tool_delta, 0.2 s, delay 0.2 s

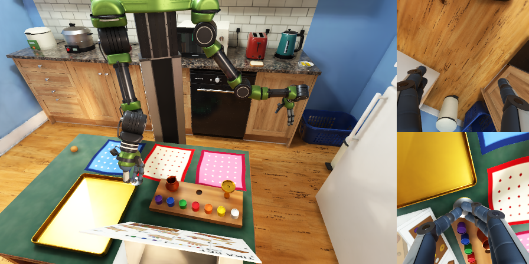R -249 623 477, -1 100 0, 35 1 94, 1, tips 0 -10 145, 12 5 146, -12 10 147. L 581 762 1096, 0 100 0, -32 0 95, 126, tips 0 75 145, 12 -74 147, -12 -74 147. Base. Camera 1534, 0 63 78, 100 0 0

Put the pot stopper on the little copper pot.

R431540488499499487499t500508497i500497499m500492497 L500500500 B500500500
